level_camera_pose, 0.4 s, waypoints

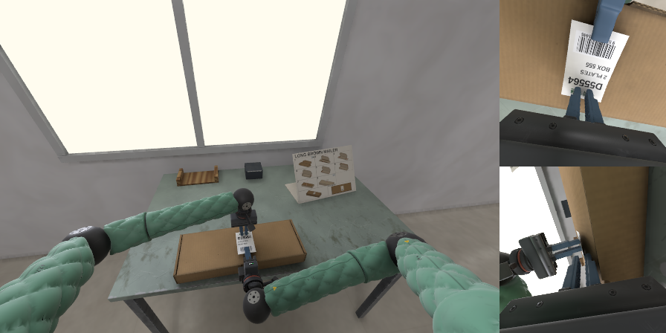R -11 710 433, -16 21 96, 3 98 -21, 10. L -27 712 529, 0 100 0, -99 0 -16, 10. Base. Camera 1650, 0 55 83, 100 0 0
R497678358484521596503598479010 L493678382500600500401500484010 B500500500

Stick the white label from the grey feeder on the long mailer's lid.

R497677356484521596503598479010 L493679382500600500401500484010
